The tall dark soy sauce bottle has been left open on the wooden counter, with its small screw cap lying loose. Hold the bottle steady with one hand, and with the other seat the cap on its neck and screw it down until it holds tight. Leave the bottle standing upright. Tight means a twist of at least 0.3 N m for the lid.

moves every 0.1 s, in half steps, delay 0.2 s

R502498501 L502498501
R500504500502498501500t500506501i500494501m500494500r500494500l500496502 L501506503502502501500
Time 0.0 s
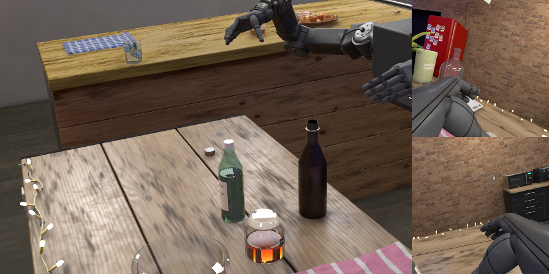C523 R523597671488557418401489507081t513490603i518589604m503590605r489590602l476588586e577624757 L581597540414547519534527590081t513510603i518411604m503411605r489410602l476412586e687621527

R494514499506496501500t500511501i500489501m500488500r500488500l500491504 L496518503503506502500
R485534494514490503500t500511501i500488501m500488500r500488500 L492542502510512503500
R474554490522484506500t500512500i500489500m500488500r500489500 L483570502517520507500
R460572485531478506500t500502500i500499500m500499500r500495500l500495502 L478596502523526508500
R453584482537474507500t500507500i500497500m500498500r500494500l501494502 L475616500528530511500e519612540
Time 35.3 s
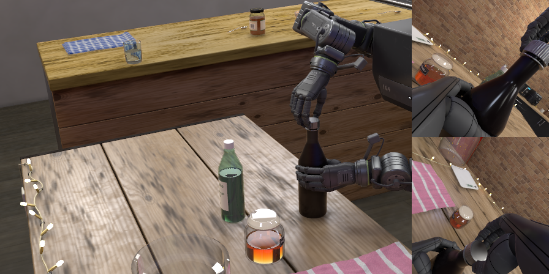C523 R554623562500600500422500437023t504523603i518558605m503557606r490552602l477554592e571584653 L551653563435510575576501565060t514504605i519431606m505431606r491429603l478427592e670665543

Rt507510498i499495499m500496499
Rt500499500i500501500m500501500r500501500l500501500
Ri499502500r500502500l500502500
Rt502499500i499503500m500502500r500503500l500503500
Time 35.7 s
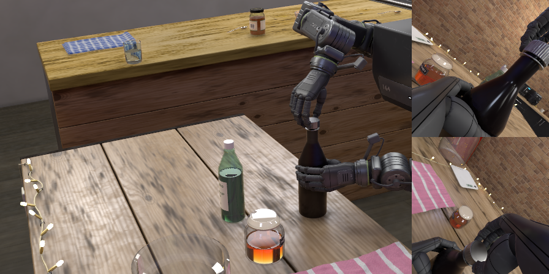C523 R554623562500600500422500437024t503522603i519558605m503558606r490552602l477554592e571584653 L551653563435511575576501565060t514504605i519431606m505431606r491429603l478427592e670664543

Rt502498500i500503500m500503500r500503500l500503500
Rt504494500i500506500m500505500r500507500l500507500
R501500503t507487500i500511500m500510499r500511500l500512500
Rt507489501r500511500l500513500
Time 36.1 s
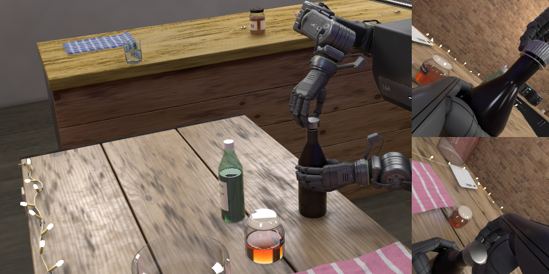C523 R554623562500600500422500438029t503519603i518562605m503560606r490556602l477557592e571584653 L551653563434511575575501566060t514504605i519431606m505431606r491429603l478427592e670665543

Rt506494501i500505500r500509500
R499498502t503498501r500506500l500505499 Lt496474501i499515498m500509498r500503500l499504501
R501490503500496500500t502495500i500505500m500507500r500509500l500505499 Lt499491502i499505500m500503500r500501500l500501500
R501478503499494502500i500504500 Lt500501500i500499500m500499500r500499500l500499500
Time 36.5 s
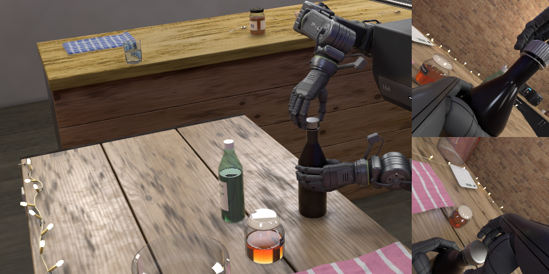C523 R554623562500600500421500438049t511508604i518571605m503569605r490568602l477571592e571584653 L551653563434511575575501566061t514504605i519431606m505431606r491429603l478427592e670665544

R502462505494492503500e499480513 Lt499501500i500499500m500499500r500499500l500499500
R502450508487492507500l500501500e497472526 L500504504t498500500i500499500m500498500r500498500l499498500
R508444514477494512500 Lt498500500i499499500m500498500r500497500l499498500
R511444522470496517500 Lt497502499i499493500m500493499r500493500l499495498
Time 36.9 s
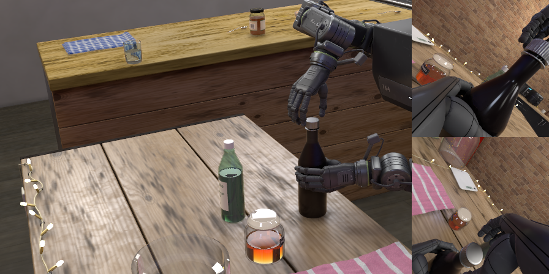C523 R553619562499600498423498436059t512504604i518575605m503576605r490575602l477575591e571583653 L551653563434511574575501566067t516508604i519429606m505429606r491427603l479425591e670665544

R516448529464498519500l500501500 Lt496502499i499484499m499483499r499485500l498489495
R517452535461498520500 Lt496502499i499484498m499483499r499488500l498488494
R520460539465500517500l500501500 Lt497501500i499491499r499491499
R521468537468500516500l500501500 L503496504t499500500i500496499r499496499l499496498
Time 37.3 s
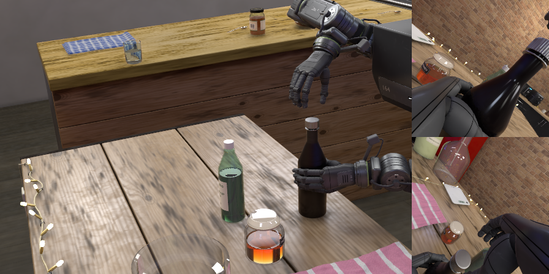C523 R555610564490598482426480436059t512503604i518575605m503576605r490576602l477576591e568577662 L551654563434511574575500566080t514510603i518418606m505418606r491416603l478418589e670666544

R517476530475500511500 Lm499499500
R513484521483498509500 L502496501t501498501i500499500l500501501
R507492513491500504500 Lt501499501
L502498501
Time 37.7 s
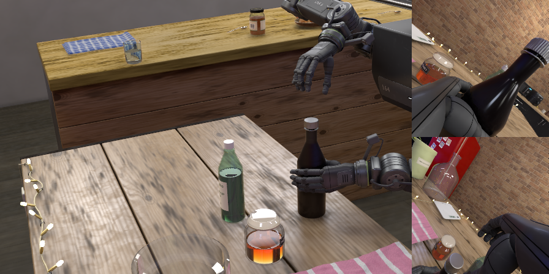C523 R557605569481592465428463441060t512503604i518575605m503576605r490576602l477577591e566573672 L551653564434511574575500566081t512512603i518411604m504410605r489410602l476411585e670666544

L508496493
L519494483
L539490463
L557486443e560404442
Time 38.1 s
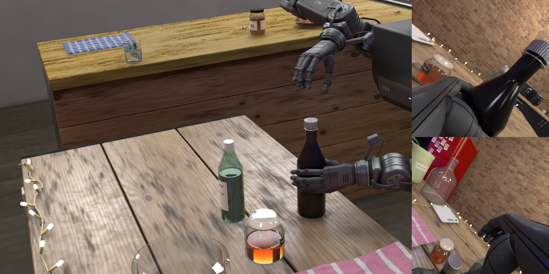C523 R558604569480591463429460442060t512503604i518575605m503576605r490576602l477577591e565572674 L551653563434511574575500566081t513510603i518411604m503410605r489410602l476412585e670666544

L567480430e569412454
L567476425
L554476441
L539480460
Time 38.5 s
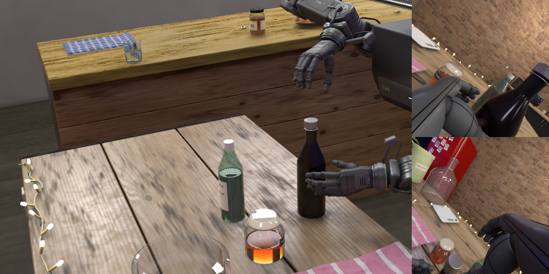C523 R558604569480591463429461442060t512503604i518575605m503576605r490576602l477577591e565572674 L560651553434511574575500566081t513511603i518411604m503410605r489410602l476412585e679654536

L522488481
L511494492
hold
hold
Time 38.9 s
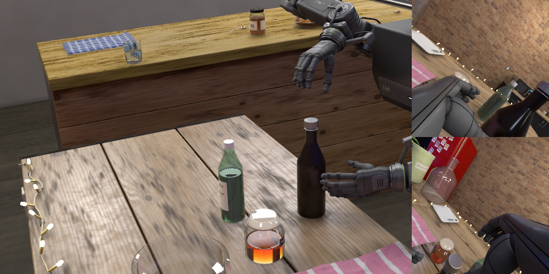C523 R558604569480591463429461442060t512503604i518575605m503576605r490576602l477577591e565572674 L566649546434511574575500566081t513511603i518411604m503410605r489410602l476412585e686652537

hold
R503498504
hold
hold
R504498505 L502498505
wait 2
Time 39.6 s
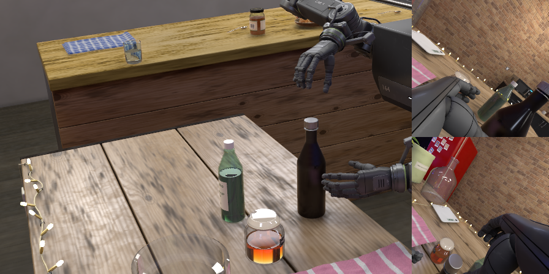C523 R558604569480591463429461442060t512503604i518575605m503576605r490576602l477577591e565572674 L566648546434511574575500566081t513511603i518411604m503410605r489410602l476412585e686653538

hold
hold
hold
hold
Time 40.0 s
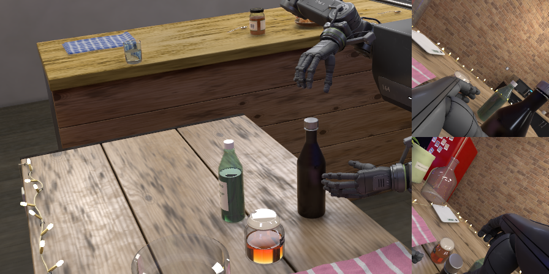C523 R558604570480591463429461442060t512503604i518575605m503576605r490576602l477577591e565572674 L566648546434511574575500566081t513511603i518411604m503410605r489410602l476412585e686653538

hold
hold
hold
hold
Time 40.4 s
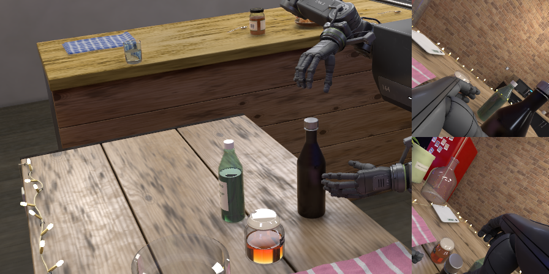C523 R558604570480591463429461442060t512503604i518575605m503576605r490576602l477577591e565572674 L566648546434511574575500566081t513511603i518411604m503410605r489410602l476412585e686653538

done
